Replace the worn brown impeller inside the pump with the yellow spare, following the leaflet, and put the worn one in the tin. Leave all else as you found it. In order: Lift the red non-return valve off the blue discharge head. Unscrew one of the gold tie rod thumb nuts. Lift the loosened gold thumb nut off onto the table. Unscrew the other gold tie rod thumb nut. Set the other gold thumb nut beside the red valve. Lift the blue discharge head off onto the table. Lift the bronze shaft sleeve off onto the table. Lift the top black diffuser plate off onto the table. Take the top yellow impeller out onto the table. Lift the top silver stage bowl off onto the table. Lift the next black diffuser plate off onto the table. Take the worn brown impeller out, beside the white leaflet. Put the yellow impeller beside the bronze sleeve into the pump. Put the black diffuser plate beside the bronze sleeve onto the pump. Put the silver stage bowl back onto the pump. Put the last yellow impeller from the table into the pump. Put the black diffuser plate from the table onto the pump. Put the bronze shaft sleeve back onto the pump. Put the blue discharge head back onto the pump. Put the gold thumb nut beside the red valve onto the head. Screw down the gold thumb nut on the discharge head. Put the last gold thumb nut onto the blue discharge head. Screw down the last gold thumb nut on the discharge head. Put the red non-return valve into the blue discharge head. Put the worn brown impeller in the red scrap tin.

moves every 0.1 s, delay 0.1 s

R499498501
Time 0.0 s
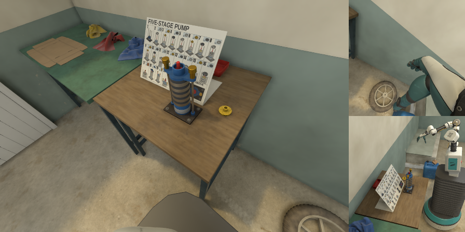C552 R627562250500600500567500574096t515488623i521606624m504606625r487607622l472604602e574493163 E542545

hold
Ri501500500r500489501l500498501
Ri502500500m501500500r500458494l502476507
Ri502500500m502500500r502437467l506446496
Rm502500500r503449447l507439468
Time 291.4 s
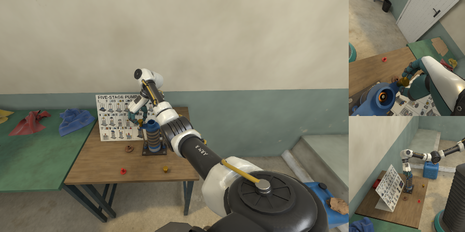C541 R455631389499600501415500448022t515527624i523564625m507564625r490540566l479539559e502593331 E458541

R500498498500510500500t501517495i499493498m499494497r500500497l501500497
R499498498500523500500i499492498m500493498r500500497l501501498
R499498498500534501500r500500497l501500498
R500498498500539501500r500500497l500500498
R500498498500546501500r500500497l500500498
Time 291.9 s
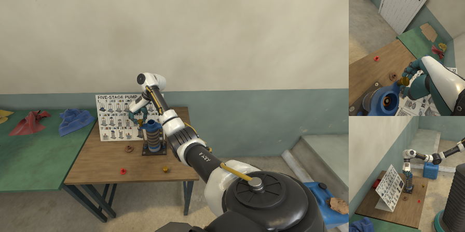C541 R455631389499600501402499479020t515529624i524563625m506564625r490540561l479540555e507602328 E458541

R499498498499553500500
R499498498499558501500r500501498l500501498
R499498498499560501500
R499498498500561500500
R499498498500561500500t503515496m500493497r500501499l500501499
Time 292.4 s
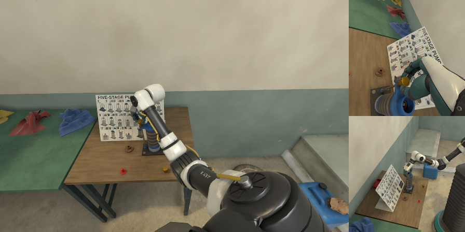C541 R455631389498600500425499567020t514529624i524563625m506564625r490541558l479541552e510618314 E458541

R499498498500561500500
R500498498499561500500
R500498498499560499500r499501499l500501499
R499498498499560499500
R499498498499560499500
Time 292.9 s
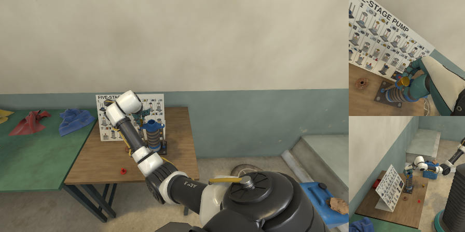C541 R455631390498600501520500598020t514529624i524563625m506564625r490542557l478542551e491618303 E458541

R499498498499559500500
R499498498499555500500
R500498498499548500500
R500497498499534499500
R500497498499517499500
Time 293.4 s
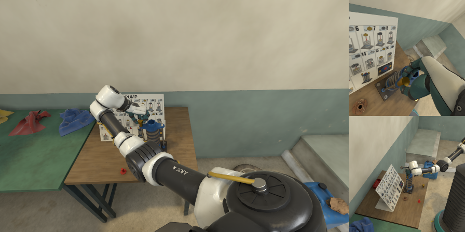C541 R455631390498600502590501544020t514529624i524563625m506564625r490542556l478542551e478600311 E458541

Rt504515495r500501499
hold
hold
hold
hold
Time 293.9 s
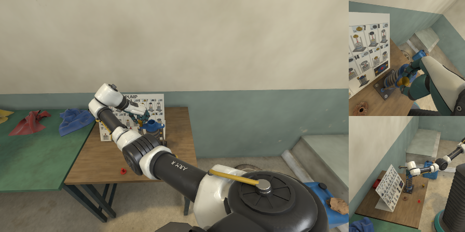C541 R455631390500600501593500536020t515529624i524564625m506564625r490543556l478542551e476594313 E458541

hold
R500496499
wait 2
R500497498500495501500t502511497i499494498m500495498
R500497498500489500500t501503500i500498500m500498500
R500497498500480500500t500499500i500501500m500501500
R500497499501471500500t499497500i500503500m500504500
R500498499501459500500t499496500i500504500m500505500
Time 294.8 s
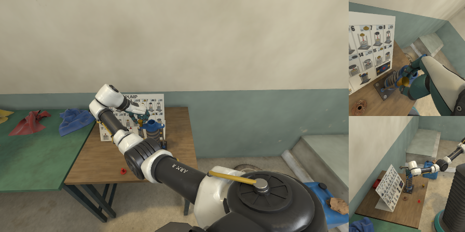C541 R455631390499600500587501549022t516528624i524565625m506565625r490543556l478542551e477599311 E458541

R500499498501449500500
R501499498500443499500t500498500i500503500r500499502l500499502
R501498498501441499500m500501500r500499503
R500498499501441499500t500499500r500498507l501498505
R500499498501441500500i500501500r500500505l501497504
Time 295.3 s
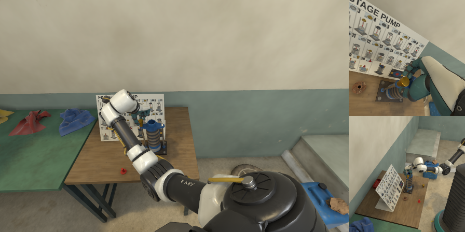C541 R455631390499600500510500600030t515524624i524569625m506570625r490542558l478541553e492619304 E458541

R500498499501440500500r500499503l501498505
R500498498501440500500r500500502l500499504
R500498498501439500500r500500502
R500499498500439499500r500500502
R500498499500440499500r500500502
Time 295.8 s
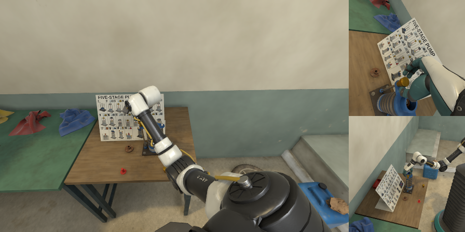C541 R455631390499600501419499559032t515524624i524570625m507570625r490541564l478539559e511617316 E458541

R500497499499441500500
R500497498499446500500
R501497499500451500500r500500501
R500498498500456500500
R500498498500463500500
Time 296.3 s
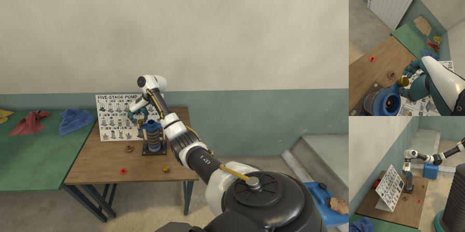C542 R455631390500600501403500477032t515524624i524570625m507570625r490541565l478539559e508603327 E458541

R500497497500470500500
R501497498500481500500
hold
R501498498
hold
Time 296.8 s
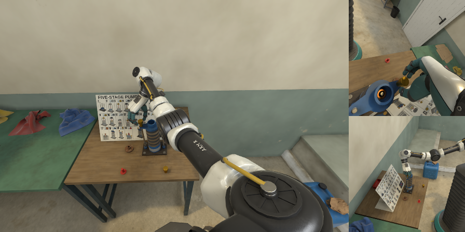C542 R455631390499600500422499438032t515524624i524570625m507570625r490541566l478539559e499585333 E458541

hold
hold
hold
R500499497
hold
hold
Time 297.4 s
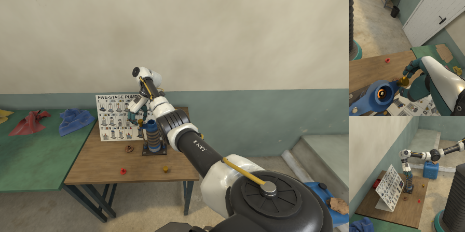C541 R455631390499600500421499438032t515524624i524570625m507570625r490541566l478539559e499586333 E458541

hold
Rt500505500i500495500m500495500
hold
Ri500495500
Rt500499500m500498500
Rt500505499r500500499
Rt501511497i499496498m500496498r500500497l501501498
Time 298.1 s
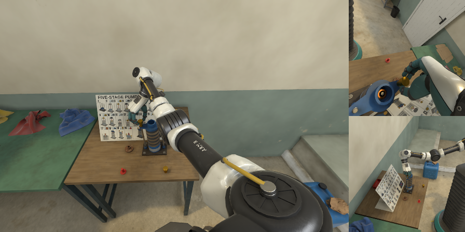C541 R455631389499600500421499438023t515527624i524565625m506565625r490541566l478539559e499586333 E458541

Rt502517495i498493498m499493497
Rr500500497l501501497
R500498498501505500500t501516496i499493499m500493498r500500497
R500498498501516500500t501515496i499492498l500500498
R500498497500525500500r500500497l500500498
R500498497499531501500l500500498
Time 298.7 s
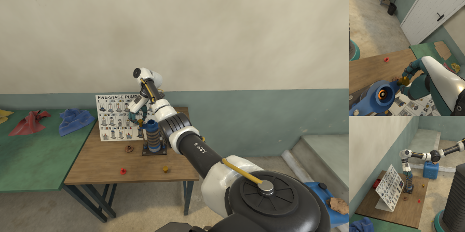C541 R455631390499600501414500450020t515529624i524564625m507564625r490541561l479540555e503595331 E458541

R500498498499536501500
R500498498500544500500i499493498m499493497r500501497l500501498
R500498498500552500500
R499498498500557500500
R499498498499559501500t503515496r500501498l500501498
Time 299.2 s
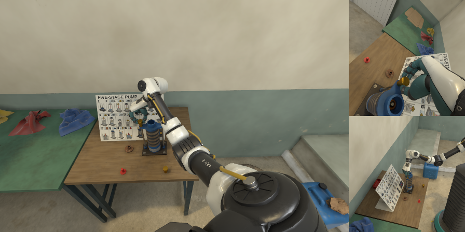C541 R455631389500600501401499511020t514529624i524564625m506564625r490541558l478541553e512611322 E458541

R500498498499560501500
R500498498500561501500
R500498498500561500500
R500498498499561499500
R500498499499560499500
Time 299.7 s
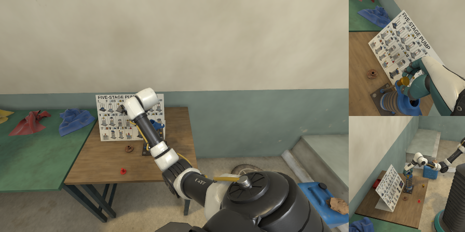C541 R455631389498600501459498591019t514530624i524564625m506564625r490542556l478542551e501621307 E458541

R500498499499560499500
R500498499499560499500
R500498499499559500500
R500497498500553500500
R500497498500542500500
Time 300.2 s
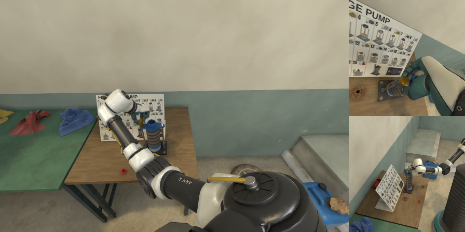C541 R456631390498600500557501582019t515529624i524564625m506564624r490542556l478542551e483611306 E458541

R501497498500525499500
hold
R501497498500502500500
hold
hold
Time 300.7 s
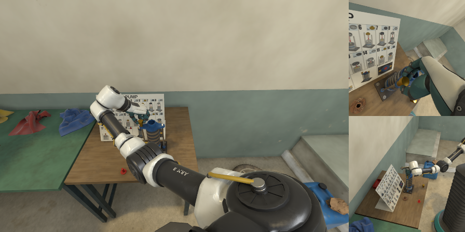C541 R456631389499600500585500553019t515529624i524564625m506563624r490542556l478542551e479601310 E458541

Rt501509498i499496499m500497499
Rt500501500i500499500m500499500
Rt500498500i500502500m500502500
Rt500496500i500504500m500504500
Rt500492500i500510500m500510500r500499502l500499501
Rt500492500r500499504l500498504
Rt500495500r500499507l501497504
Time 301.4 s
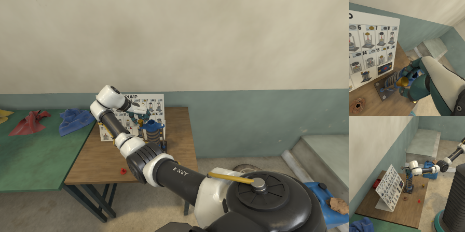C541 R456631389499600500585500553037t515521625i524573626m506572625r490541558l478541552e478601311 E458541

Rr500499506l501499505
hold
Rr500500502l500500503
R500494498r500500502
R500484498500499500500l500500502
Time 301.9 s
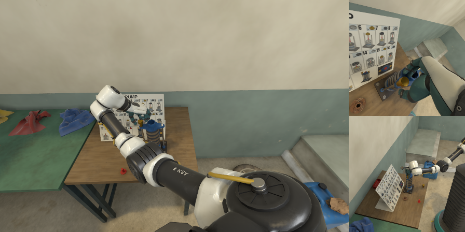C541 R456631390499600500584500554040t514519624i524575626m506574625r490540564l479539558e478601310 E458541

R503479494500495500500r500500502
R511484485500487500500
R519493476500480500500
R525499471501474500500
R526503469501470500500
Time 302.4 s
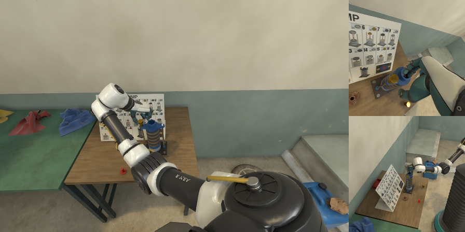C541 R461625383499600500572501569040t515519624i524575626m506574625r490540566l478539559e481608306 E458541

R527508467500467499500
R531512463500465499500
R534517460500463499500
R534524460500461499500
R531531463500460499500
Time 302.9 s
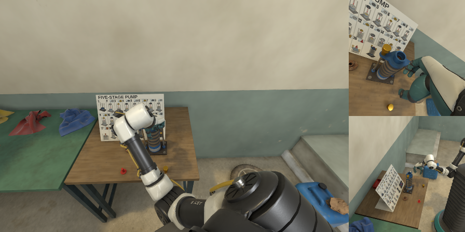C541 R476632366499600500520500598040t515519624i524575626m506574625r490540566l478539559e499630288 E458541

R526538470500460500500
R519542476500461500500
R513547481500459500500
R509550486500459500500
R506552491499461500500
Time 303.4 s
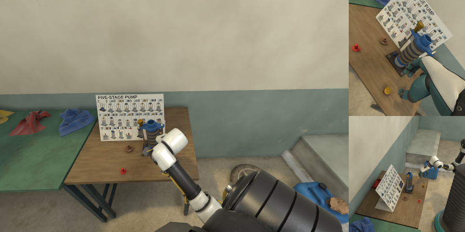C541 R486653354500600501452500587040t515519624i524575626m506574625r490540566l478539559e538639275 E458541

R504548495499466500500
R501538498500474501500
R500525500500484501500
R499512501500493500500
R499503501500498500500
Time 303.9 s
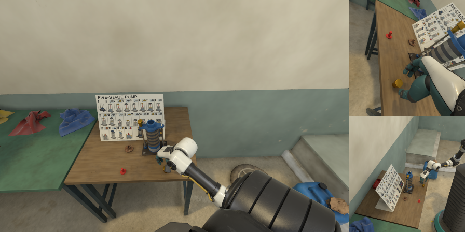C541 R488672351500600500417500556040t515519624i524575626m506574625r490540566l478539559e559633278 E458541

hold
hold
hold
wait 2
R498500501
hold
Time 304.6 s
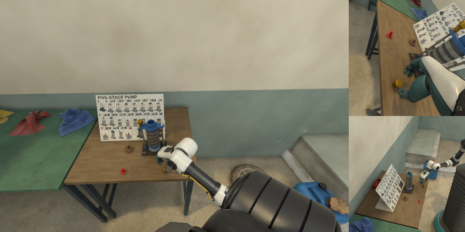C541 R488673351500600500417500556040t515519624i524575626m506574625r490540566l478539559e559633278 E458541

hold
hold
R498507500t501502500i500499500
R498516500t501506499i499497499m500498500r500500498l501500499
R498521500t500501500i500499500m500501500r499500500l500500501
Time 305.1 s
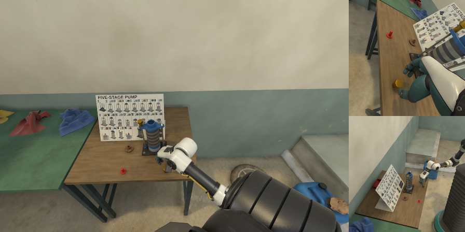C541 R487674352500600500417500556040t515519624i524574626m506574625r490540566l478539559e558633278 E458541

R499520499t500504500i500498500m500498500r500500499l501500500
R499512499t500499500i500501500m500501500r500500501l500500501
R499504499t500499500i500499500m500499500
R499499500
hold
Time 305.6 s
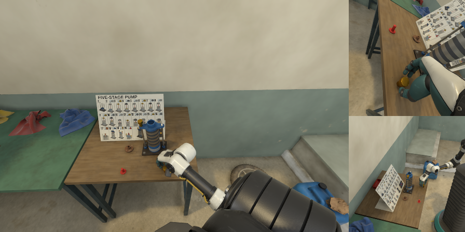C541 R487682352500600500417500556036t515522624i524572625m506573625r490540566l479539560e555635276 E458541

hold
Rt500511500i500489500m500489500
Ri500488500
Rt500507500i500495500m500492500
Rt500502499m500502499r500500499l500500499
Rt501507497i499499498m500501498r500500497l500500497
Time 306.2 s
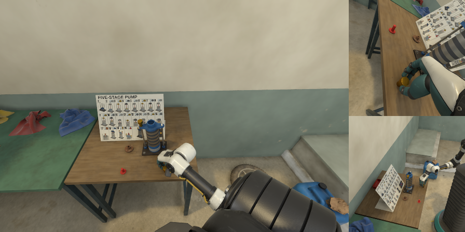C541 R487682352500600500417500556022t515528625i524564626m506564625r490540566l479539560e555635276 E458541

Rt501510496i499496498m500499498l501500497
R499494500500499500500t501509497m500497499r500500497
R499484500500497500500t501509498i499493498m500495499r500500497l501501498
R499470501500493500500m500494499l500500498
R499456502500488500500t501509498r500500497l500500498
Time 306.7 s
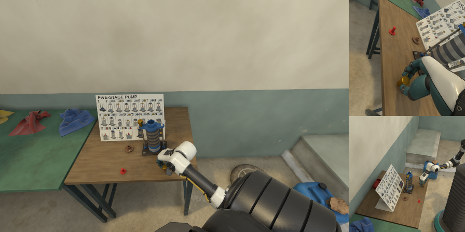C541 R487678352500600500416500554020t515530623i524565625m506565624r490540562l479540556e556634277 E458541

R498447507500483500500t501511498i499493499r500500497l500500498
R497444511500481500500t501512497l500501498
R496445516500480500500r500501497l500501498
R496446521500480500500t501513496i499492498m500494498l500501498
R496449527500481500500
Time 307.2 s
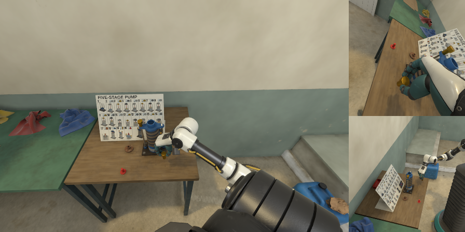C541 R486653357500600501403500526020t515530624i524564625m506565625r490541558l479541553e566622297 E458541

R495453533499482500500r499501499l500501499
R494457538499482500500
R493461542500482500500
R494465543500480500500r500502499
R494467544500478500500
